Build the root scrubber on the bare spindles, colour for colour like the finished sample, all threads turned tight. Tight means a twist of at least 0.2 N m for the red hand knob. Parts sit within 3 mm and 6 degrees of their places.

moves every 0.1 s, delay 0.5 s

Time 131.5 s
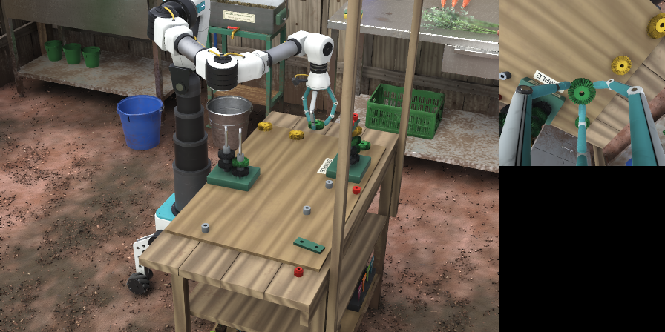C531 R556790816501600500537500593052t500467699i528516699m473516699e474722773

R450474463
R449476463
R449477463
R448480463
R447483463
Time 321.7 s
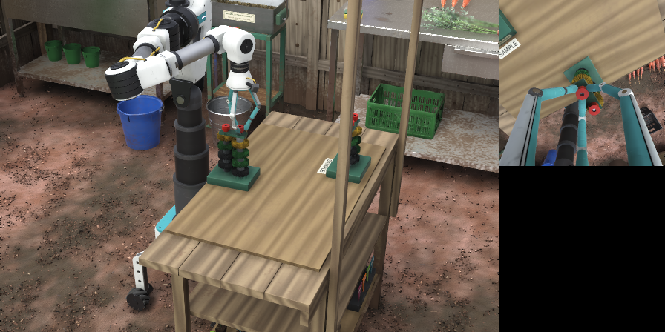C531 R491770767500600500401500490021t500484699i515508700m485509699e407711734

R498499502500568500500
R499499502500568500500
R499499502500568500500
R499499502500568500500
R499499502500568500500
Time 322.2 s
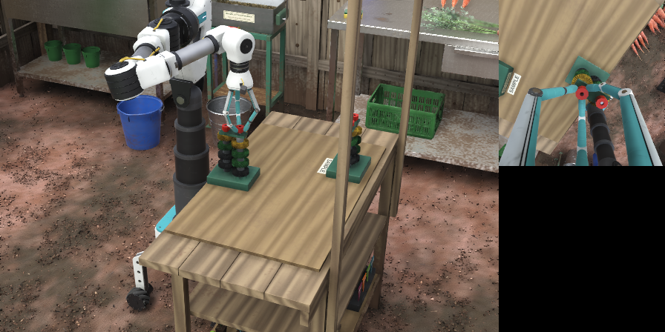C531 R490770767500600500411500546021t500484699i515508699m485509699e407712734

R499499502500568500500e496498501
R499499502500568500500
R499499502500568500500m517489493
R499499502500568500500
R500499502500568500500
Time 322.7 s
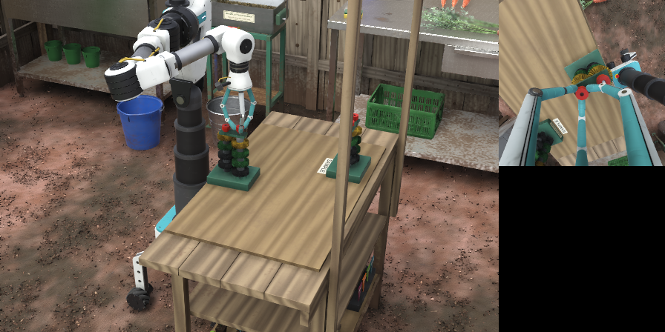C531 R490770767500600500484500599021t500484699i514508699m485509699e406712734

R500499502500568500500
R500499501500568500500
R499499501500568500500
R499499501500568500500
R499499501500568500500
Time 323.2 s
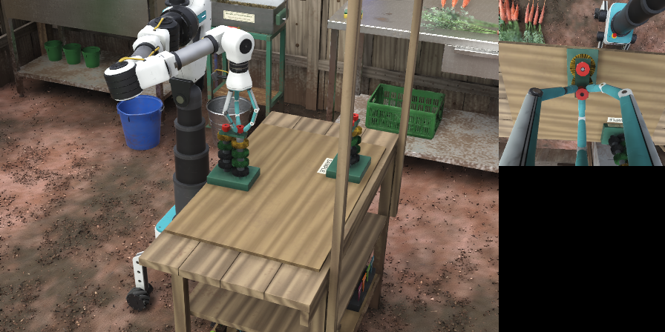C531 R490770767500600500583500556021t500484699i514508699m484509699e406712734

R499499501500568500500
R499499501500568500500
R499499501500568500500
R499499501500568500500
R498499501500568500500
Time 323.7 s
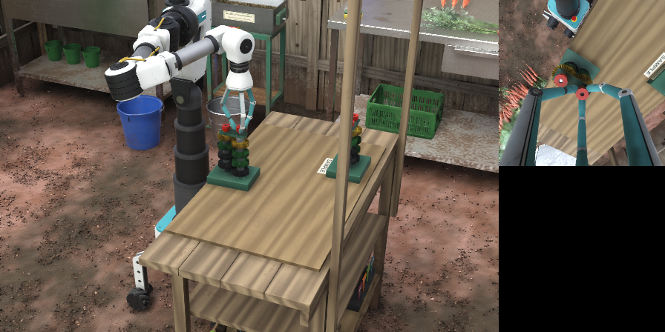C531 R490770768500600500595500467021t500484699i515508700m485509699e407712734

R498499501500568500500
R498499501499562500500
R498499501499542500500
R498499501500521500500
Re495493501
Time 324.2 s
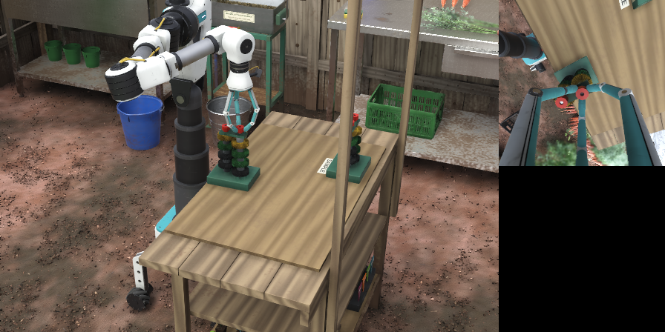C531 R490770768500600500520500402021t500484699i515508700m485509699e407712734

Re495493501
hold
hold
hold
Rt500510497i486495495m511493496
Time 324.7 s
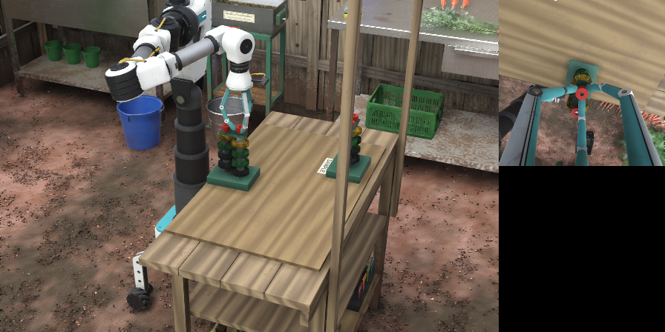C531 R490770767500600500437500422021t500484699i515508700m485509699e406713734

Rt500503499i496498499m503498499
Rt500499500i501500500m499500500
Rt500499500i501501500m499501500
Rt500499500i501501500m498501500
R499499502t500498500i501502500m498502500
Rt500496500i504503500m497502500
hold
Ri502502500
hold
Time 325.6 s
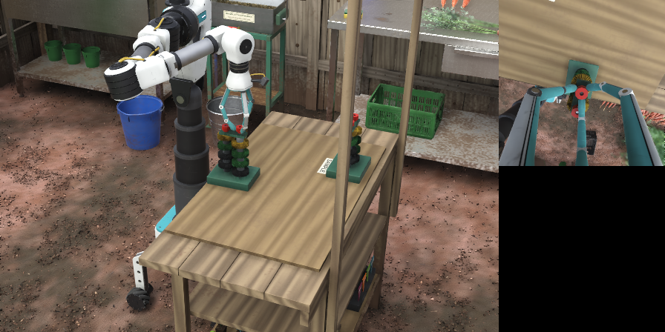C531 R490770767500600500436500423025t500481700i517508700m484509699e406712734

R500498502499498500500
R500497502499492500500
R500496502500481500500
R499496502500464500500
R499498501500448500500
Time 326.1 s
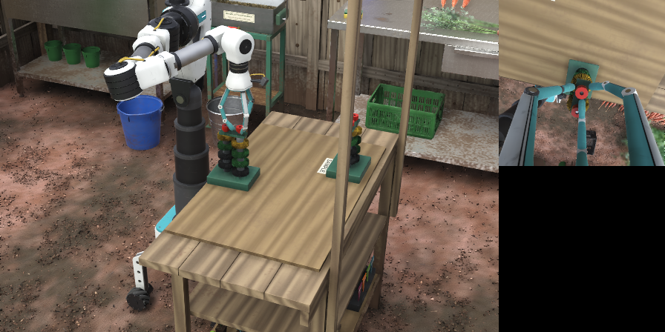C531 R490770767500600500436500423034t500477700i520512700m480511699e406712734

R499498501500439500500
R500499501500436500500
R500498502500435500500
R500499502500435500500
R499499502500435500500
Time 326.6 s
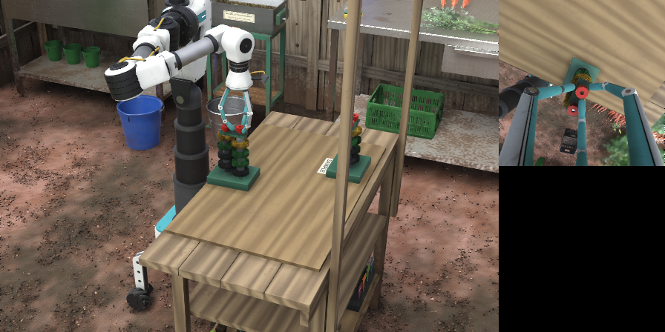C531 R490769768500600500461500408034t500477700i520512700m480511699e407712734

R499499502500435500500
R500498501499435500500
R500499501499435500500
R500499502500435500500
R499499502500435500500e495497501
